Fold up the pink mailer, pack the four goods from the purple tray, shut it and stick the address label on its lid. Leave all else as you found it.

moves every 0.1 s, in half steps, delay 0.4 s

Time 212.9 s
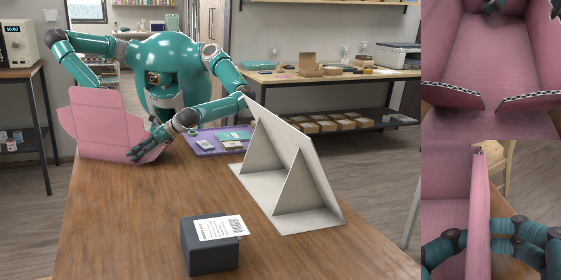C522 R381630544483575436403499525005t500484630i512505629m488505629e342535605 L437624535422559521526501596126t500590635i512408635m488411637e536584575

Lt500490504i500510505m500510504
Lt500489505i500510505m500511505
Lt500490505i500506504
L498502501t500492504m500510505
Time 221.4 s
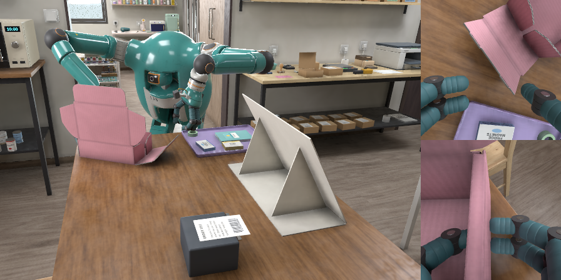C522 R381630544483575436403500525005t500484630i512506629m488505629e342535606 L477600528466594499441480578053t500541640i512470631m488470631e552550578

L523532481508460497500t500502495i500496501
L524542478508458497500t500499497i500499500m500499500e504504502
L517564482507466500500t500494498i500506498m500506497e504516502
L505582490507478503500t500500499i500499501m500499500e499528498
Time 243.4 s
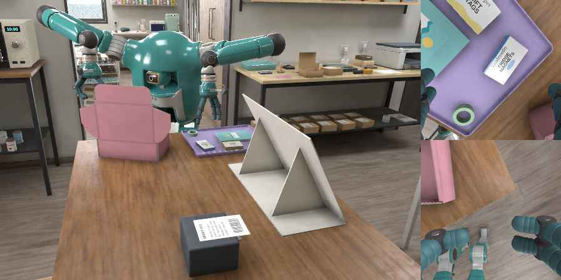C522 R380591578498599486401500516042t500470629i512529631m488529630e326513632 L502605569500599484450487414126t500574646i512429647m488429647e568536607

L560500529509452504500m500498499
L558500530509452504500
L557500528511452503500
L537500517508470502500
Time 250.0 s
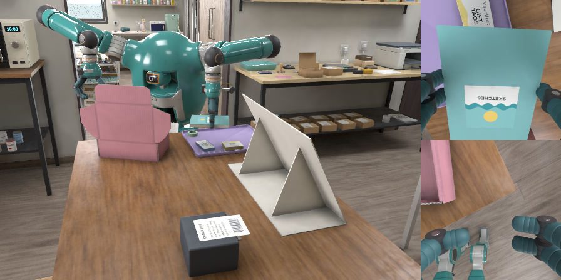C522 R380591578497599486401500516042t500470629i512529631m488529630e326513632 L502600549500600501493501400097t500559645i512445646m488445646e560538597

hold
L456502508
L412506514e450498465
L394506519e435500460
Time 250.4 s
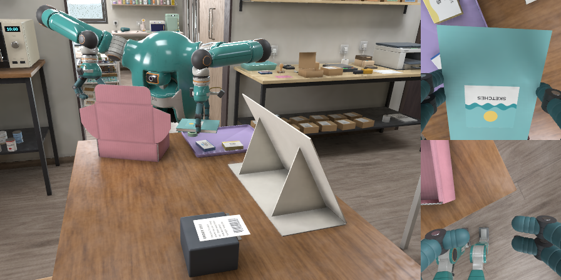C522 R380591578497599486401500516042t500470629i512529631m488529630e326513632 L494600539500600500484500401097t500559645i512445646m488445646e551540588

L397504519e432504462
L399506520e430502466
L397504519
L397504519
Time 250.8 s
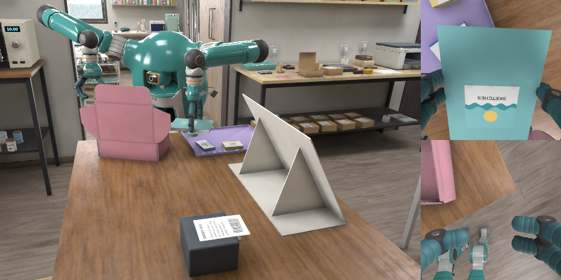C522 R380591578497599486401500516042t500470629i512529631m488529630e326513632 L488600540500600500484500401097t500559645i512445646m488445646e545540584

L397506519
L397506516
L403508515497500502500
L417516507489500505500
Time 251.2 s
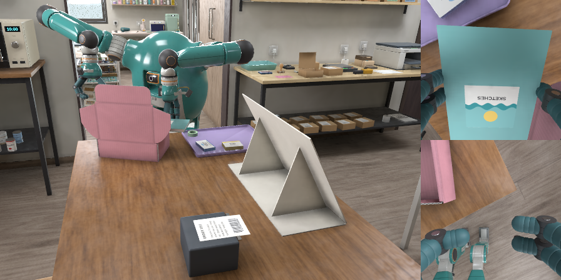C522 R380591578497599486401500516042t500470629i512529631m488529630e326513632 L465602544500600500484500401097t500559645i512445646m488445646e530540576

L432526497482500504500
L456540494483500503500
L481550495490502504500
L494556499
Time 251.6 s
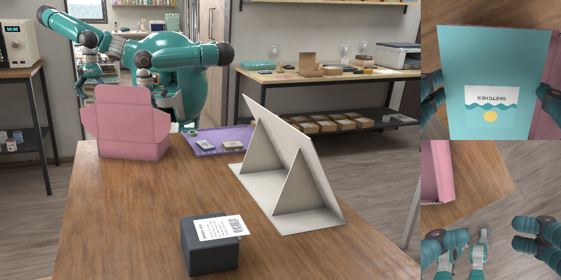C522 R380591578497599486401500516042t500470629i512529631m488529630e326513632 L440603548500600499484499401097t500559645i512445646m488445646e511542572

L498556501498500501500
L501552502
L501550502e497520499
L501538502
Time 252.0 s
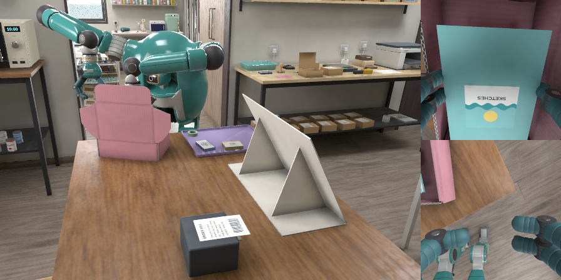C522 R380591578497599486401500516042t500470629i512529631m488529630e326513632 L429612547498599488484488402097t500559645i512445646m488445646e503546571

L500524500
L500512500
hold
hold
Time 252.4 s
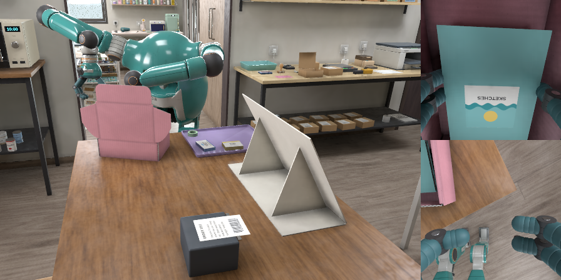C522 R380591578497599486401500516042t500470629i512529631m488529630e326513632 L429623547498599488485487402097t500559645i512445646m488445646e502552571

L500506500t500488501i500509501m500509501
L500508500500500500500t500499500i500500501m500500501
Lt500501500i500498500m500498500
L501508502t500502500i500497500m500497500
Lt500503500i500496500m500496500
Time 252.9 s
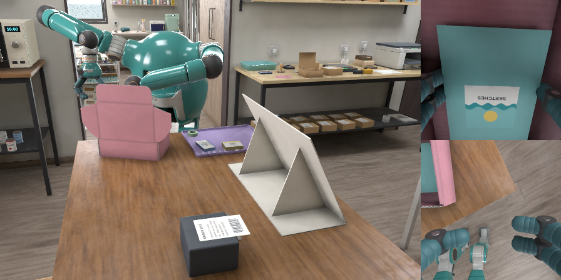C522 R380591578497599486401500516042t500470629i512529631m488529630e326513632 L429627547498599488484488402097t500559645i512445646m488445646e502553571

Lt500506500i500491500m500491500
Li500490500m500490500
Li500490500m500490500
Lt500506499i500491499m500491499
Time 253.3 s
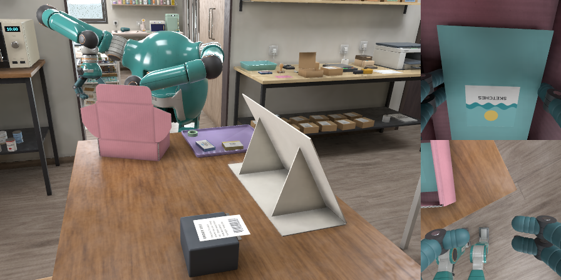C522 R380591578497599486401500516042t500470629i512529631m488529630e326513632 L429627547498599488484488402100t500561645i512444646m488444647e502554571

Lt500507498
Lt500497499i500499499m500498499
Lt500496499i500501499m500501499
L501508502i500503499m500502499
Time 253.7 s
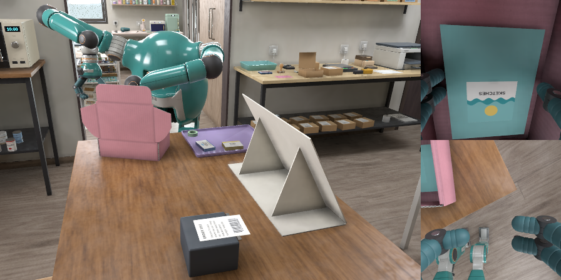C522 R380591578497599486401500516042t500470629i512529631m488529630e326513632 L429626547498599489484488402105t500562646i512440647m488439647e502554571

Li500504500m500504500
L501504502t500499500i500505500m500505500
L501496502i500504500m500505500
L502488499t500498501i500504501m500503501
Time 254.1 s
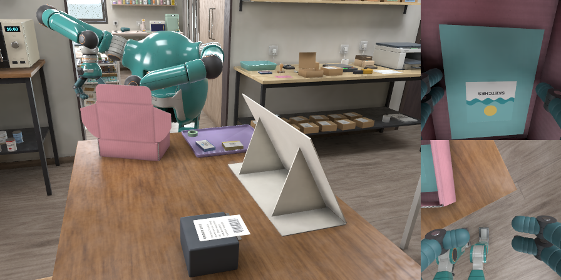C522 R380591578497599486401500516042t500470629i512529631m488529630e326513632 L429627547498599489484488402105t500560646i512438647m488437647e502554571

L502480499t500489501i500509501m500509501
L500478500t500480500i500516501m500515501
L498486501
Lt500509499i500494499m500495499
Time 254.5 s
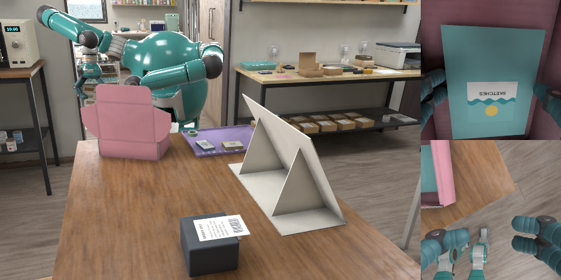C522 R380591578497599486401500516042t500470629i512529631m488529630e326513632 L429626548498599489484488402097t500557645i512443647m488443647e502554571

hold
hold
hold
hold
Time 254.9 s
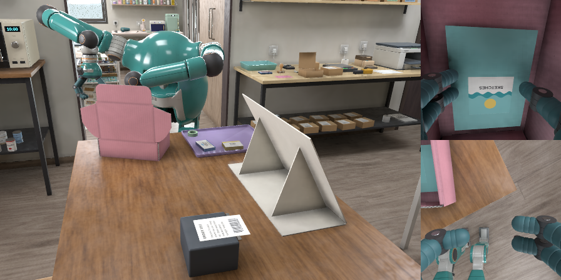C522 R380591578497599486401500516042t500470629i512529631m488529630e326513632 L429623548498599488484488402069t500541646i512455648m488455648e503551571

hold
L499472498t500496500i500502500m500501500
L501442497t500493500i500505500m500510500
L502422499t500494500
L510418501t500497500i500505500m500505500
